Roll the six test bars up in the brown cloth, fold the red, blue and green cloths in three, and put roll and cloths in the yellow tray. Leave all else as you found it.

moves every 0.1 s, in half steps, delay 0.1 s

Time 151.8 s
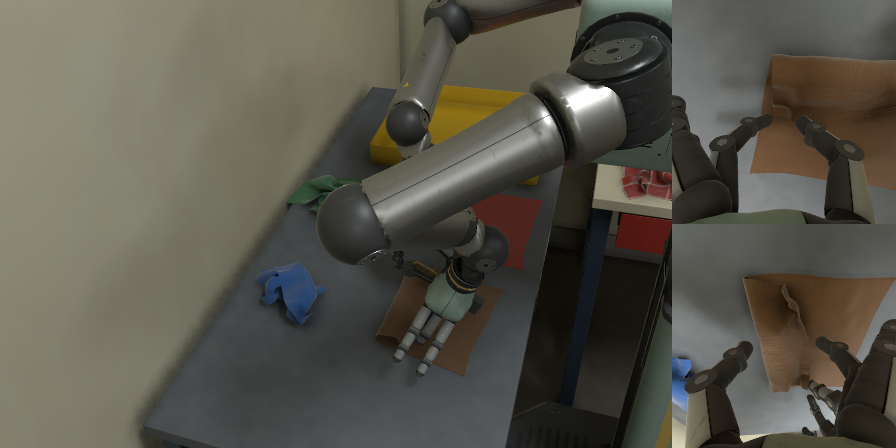C538 R527731509500600494595498468072t500454645i523603629m500544647r477603629e545633579 L524736471464592514540502592027t500523645i523398629m500478647r477398629e497631414

R531492509500466502500t500511500m500489500 L512480492494500487500e500492488
R531492509500464502500t500512500m500488500 L512482492494500487500
R529490507500464502500t500512500m500488500 L514486490494500489500
R529490507500466500500t500512500m500488500 L514488490496500489500
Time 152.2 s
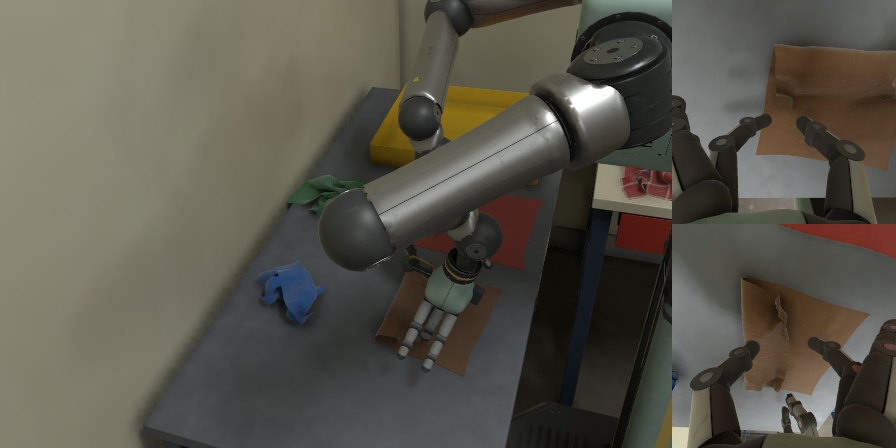C538 R533729511500600494600500494049t500465645i523603629m500532647r477603629e546631582 L526733469473596511540501591028t500524645i523398629m500478647r477398629e497629412

R531492507500466500500t500502500m500496499r500500501 L516490491496500487500
R531492507500466502500t500509498i500498502m500486496r500497503 L516492489494498487500
R532492505500464502500t500502500i500500499m500498500r500499501 L516494489494498487500
R531500499500464500500t500501500 L516494491496500487500
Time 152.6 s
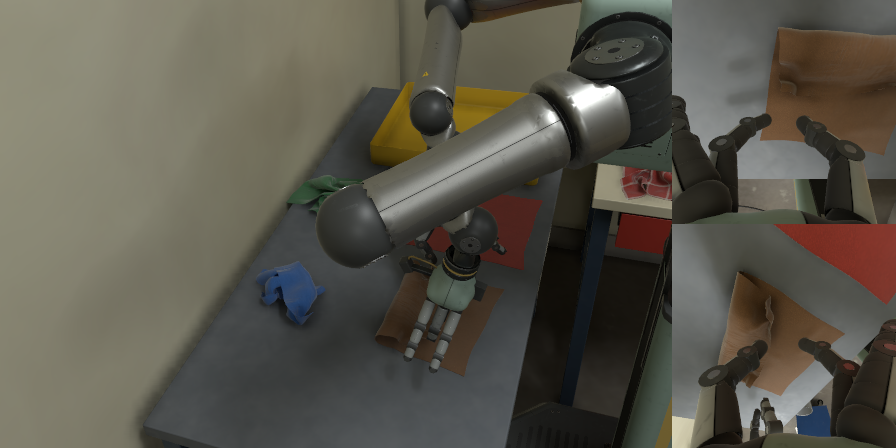C538 R540727512501600494597501523027t500474644i523601630m500519645r477600631e546629584 L530731466483598507540501592028t500524645i523398629m500478647r477398629e497627410

R532508493500466500500t500508498i500499501m500491498r500500499 L516492491496500487500
R533512487500466500500t500500501i500503498m500501501r500503497 L516492491494500487500
R533512485502466500500t500502500m500498500r500503497 L516494491494500489500
R533512485502464500500t500499501m500506502 L516494491496500489500
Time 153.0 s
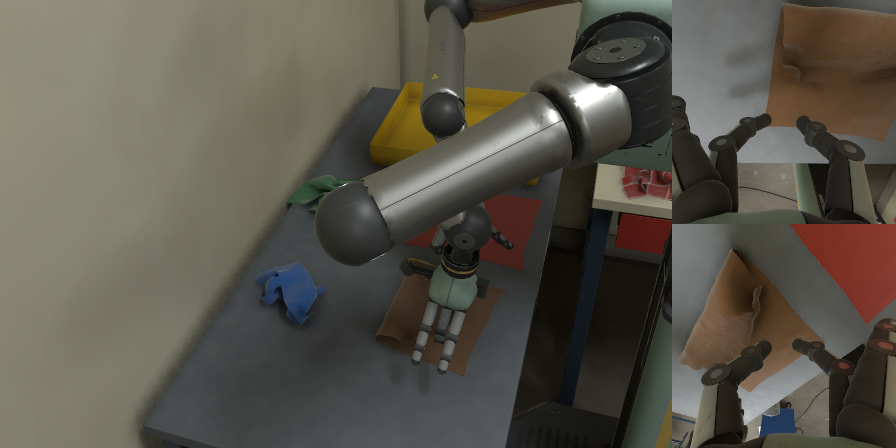C538 R546729510502600495590500545023t500477644i523600632m500517645r477599633e545631581 L532730464491600504540500592028t500524645i523398629m500478647r477398629e497625409

R533512485502464502500e490502478 L518496489496498487500
R533514487500466502500e492502478 L520502489496498489500
R533512487500466500500e493506479 L520512491497500491500
R535512488502464500500 L521520493497500493500
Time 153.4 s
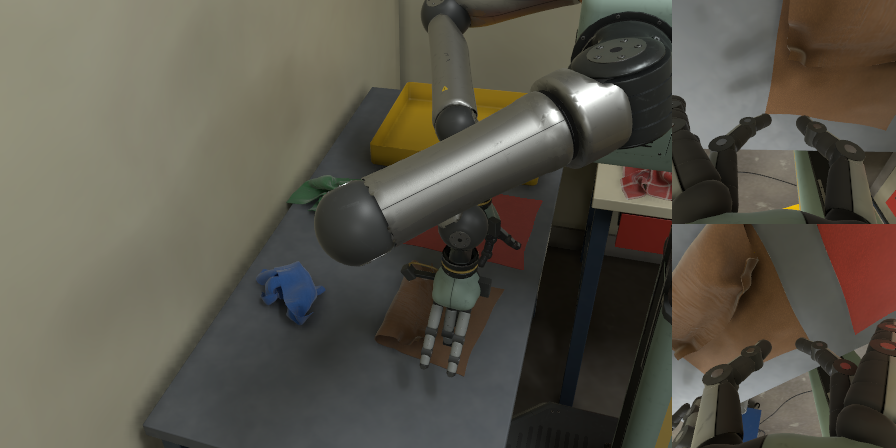C538 R553733507503600496573501569028t500476645i523601631m500522647r477599633e543632576 L536730462500600501539499592028t500524645i523398629m500478647r477398629e497625407

R535514488502464500500 L519522493499498496500
R533514487502466500500 L519522495498498498500
R531512487500468500500 L519522495498498498500
R526510490500472500500 L517518497
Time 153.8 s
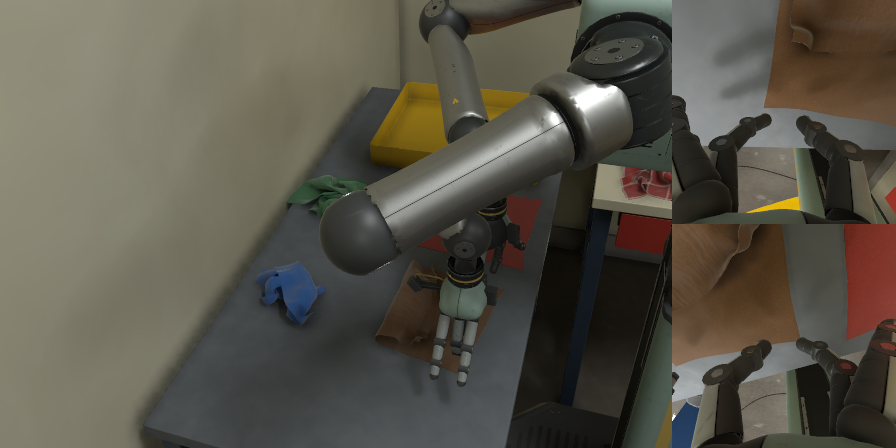C538 R560736504504600498552500585028t500476645i523601631m500522647r477599633e542634571 L540736460503600499538500593028t500524645i523398629m500478647r477398629e498629408

R519506493500480502500 L511512498
R513504496500490502500 L506506499
R506500499
hold
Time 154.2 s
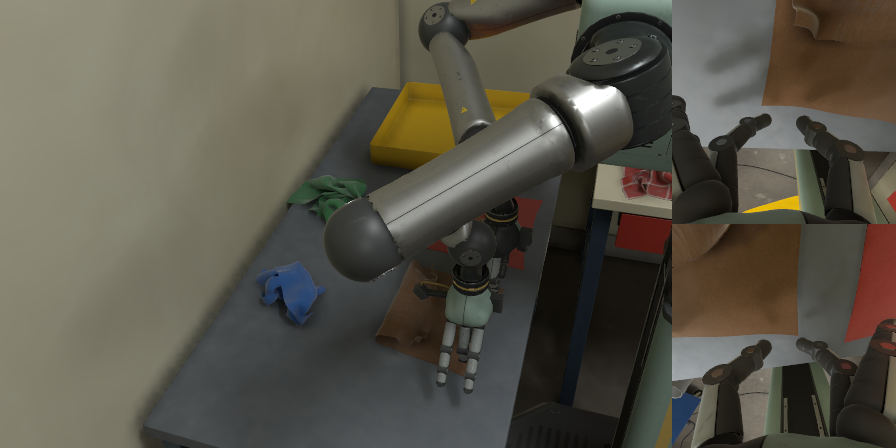C538 R562737503503600498544500590028t500476645i523601631m500522647r477599633e542635569 L541737460503600499538500593028t500524645i523398629m500478647r477398629e499630407

hold
R500506498502504500500 L502506502
R501516496502508500500 L498514502500500502500
R501526492504512503500 L496524501499498504500
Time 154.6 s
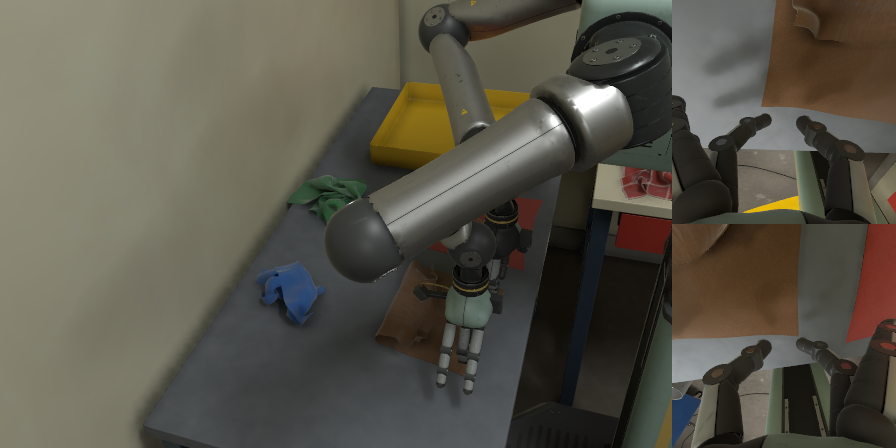C538 R562739502503600499547499588028t500476645i523601631m500522647r477599633e542636567 L541740460502600499538500593028t500524645i523398629m500478647r477398629e499631407

R499530492503514505500 L496530501499498504500
R499528494504512503500 L496528501499500504500
R499520496502508502500 L496520501499500504500
R500510498500504502500
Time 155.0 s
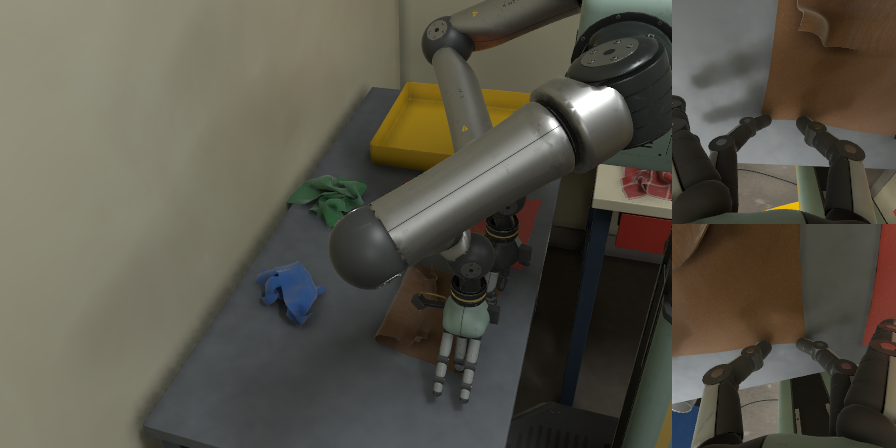C538 R561744500501600501554498584027t500477644i523601631m500522647r477599633e543640564 L540745460500600499537501593028t500523645i523398629m500478646r477398629e500634408

hold
L500504500
hold
Rt500500501m500499500 Lt500500501m500501500
R502504500t500503501m500495500 L502504502t500496500m500504500
R500504498 L501504504
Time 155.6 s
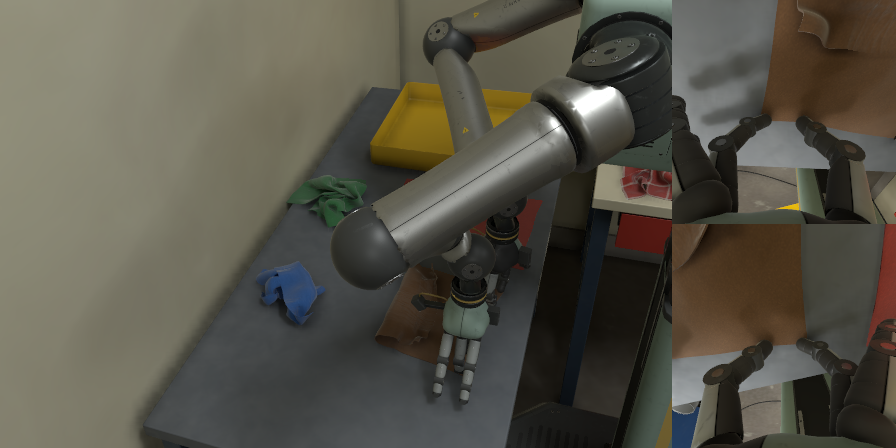C538 R561744500500600501554499584026t500478644i523601631m500522646r477599633e543641564 L540745460500600499537501593027t500523644i523398629m500478646r477398629e500635408

R500504498t500504500 L503504507m500504500
R500504498t500504500m500496500 Lt500497501m500504501
R500504498t500504500m500496500 L503502505t500497501m500504501
R500504498 L503502505t500497501m500504501
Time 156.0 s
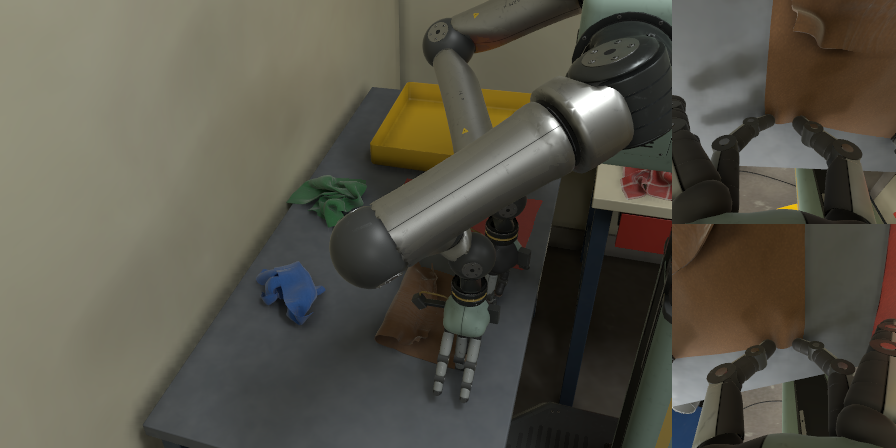C538 R560744499500600501554499584015t500483644i523601631m500515646r477599633e543641563 L540745461500600499537501593017t500518644i523398629m500484647r477398629e500635410

R500504498t500503501m500496501 L503504505t500496500m500505500
R500504498t500503501 L503504505t500496500m500505500
R500504498t500503501m500496501 L503504505t500496500m500505500
R500504498t500504500m500495500 L503504505m500505500
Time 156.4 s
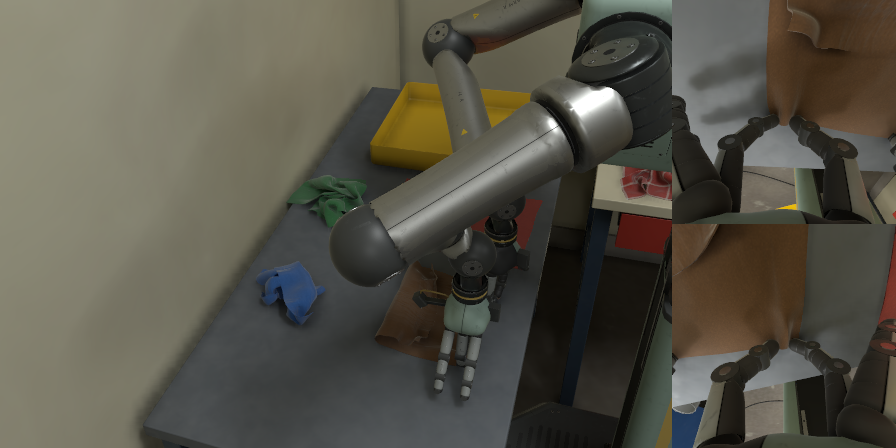C538 R560744498500600501554499584009t500486645i523601631m500513647r477599633e543641562 L540745462500600499537501593009t500515644i523398629m500488647r477398629e500635411

R499506496t500504500m500499500 L503504507t500496501m500501500
R499506496t500505500 L503504507
Rt500503499m500492497 Lt500496501
Rt500510495i500499501m500479491r500501499 Lt500495500m500501500
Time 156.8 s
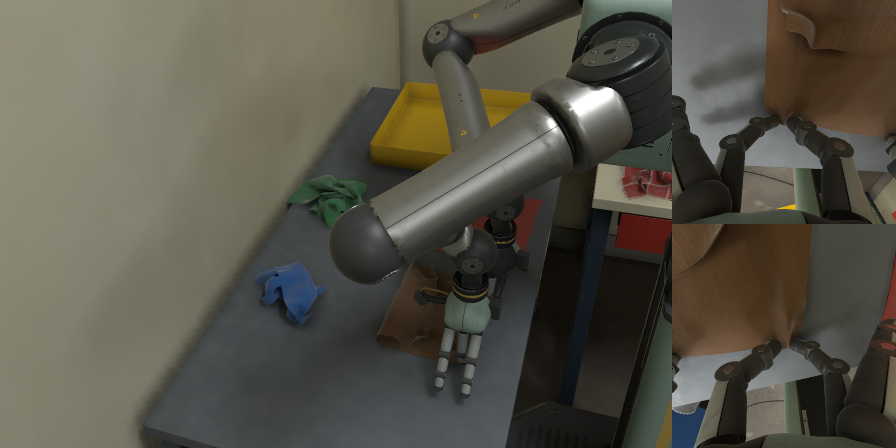C538 R559744497501600501554499584007t500489645i523601631m500514647r477599633e542641561 L541745463500600499537501593006t500511645i523398629m500487647r477398629e500636412

Rt500516491i500496503m500468484r500498502 Lt500497500
Rt500517491i500493506m500472484r500495504 Lt500493497i500501502m500513495r500502502
Ri500493505r500494504 Lt500486492i500503503m500525488r500506505
Ri500494505r500494504 Lt500480489i500506505m500532482
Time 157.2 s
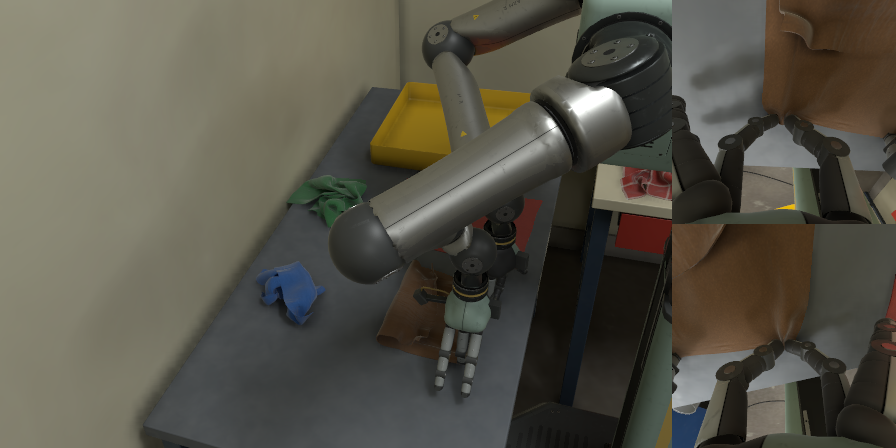C538 R559744497500600501554499584000t500491643i523596635m500507645r477595636e543641561 L541745463500600499537501593000t500508645i523398629m500490646r477398630e500636412

Ri500493505r500494504 Li500506505r500506505
Ri500493504r500493504 Li500506505r500506505
Ri500496503r500493504 Li500506505r500506505
R499496504i500497502 L498496498i500507505r500507505
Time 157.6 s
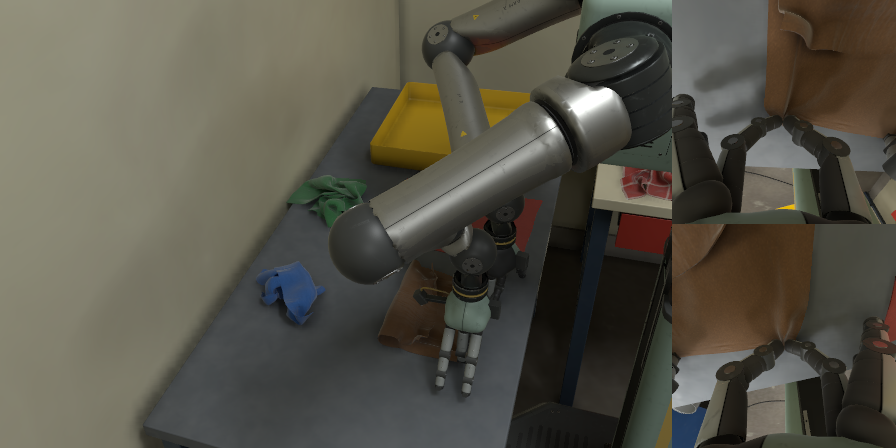C538 R559744497500600501554499584000t500491643i523587641m500507645r477586641e543641561 L541745464500600499537501593000t500508644i523405636m500491646r477406637e500636412

R497486506500498498500i500496502r500494503 L496486499500502498500i500507504
R492472509496494497500i500499500 L491472505501504496500i500507504
R488458510495492495500i500499500r500496502 L485460508499506494500i500507504r500502501
R479454515495494495500i500498501r500496502 L480456513499506494500i500507504r500502501
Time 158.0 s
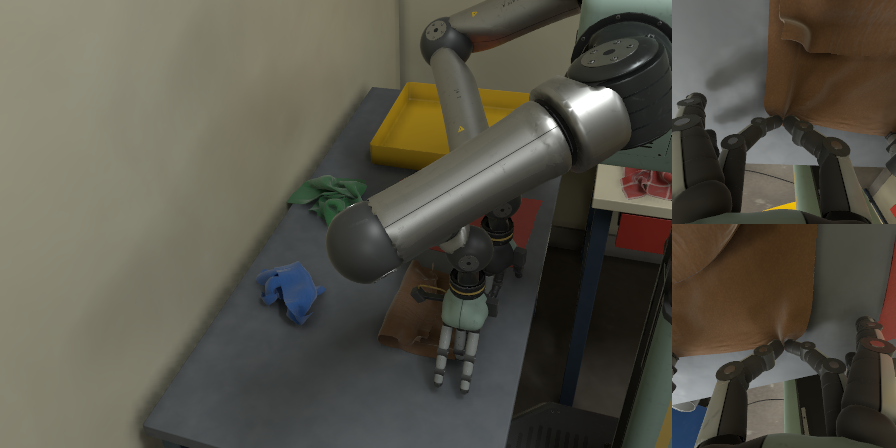C538 R558740498502600499552500585000t500491643i523585642m500507645r477581644e541637565 L539741464502600499539500592000t500508644i523413640m500491646r477411640e498632411

R475458516497496493500i500496502r500497501 L475458514497504493500i500507504r500503501
R471460517497498493500i500496502 L471458515497500493500r500503502
R469462517497500493500i500497501 L469460517497500493500i500504502r500504502
R468466519497500491500i500497501 L466464519497500491500r500505502e488464510
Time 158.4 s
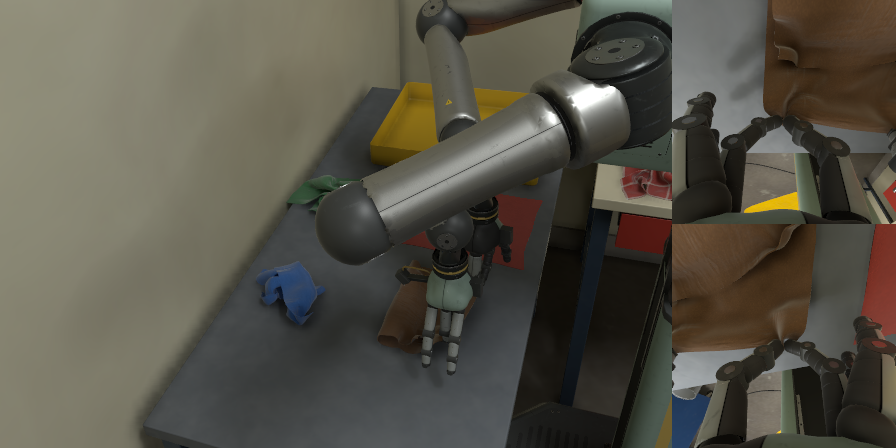C538 R551730502507600497550499587000t500491643i523581644m500507645r477577645e540629571 L532731467508600498541499591000t500508644i523420644m500491646r477415642e496624411

R464470520497500491500i500497501 L464470520495500491500r500502501
R462474522497500491500 L462474522495500491500r500503501
R459480524495500491500i500498501 L459480524495500491500i500501500r500504501
R458482523495500491500 L458482523497500491500r500503501
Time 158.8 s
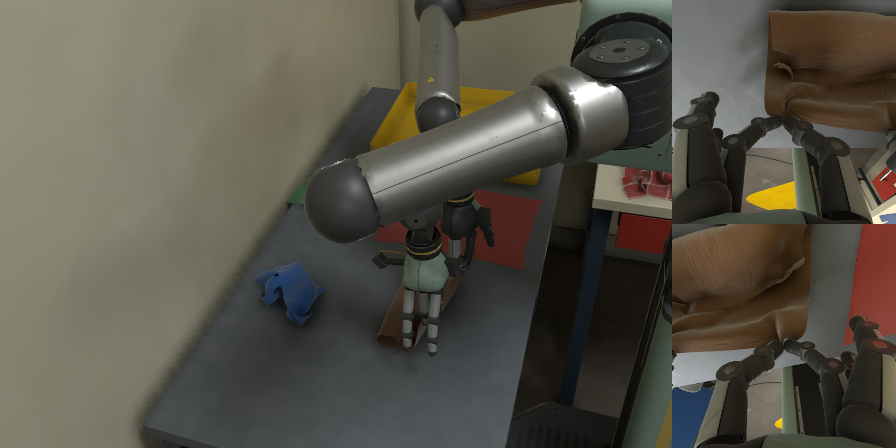C538 R542725506514599494550498587000t500491643i523578645m500507645r477578645e541624576 L523725472515599495541499591000t500508644i523422645m500491646r477420644e494619414

R458484523496500489500m500473484 L458484523498500489500r500502501
R458490523496500489500 L458490523496500489500
R455498525497500491500 L456498523495500491500
R455504527497500491500 L455504525495500491500
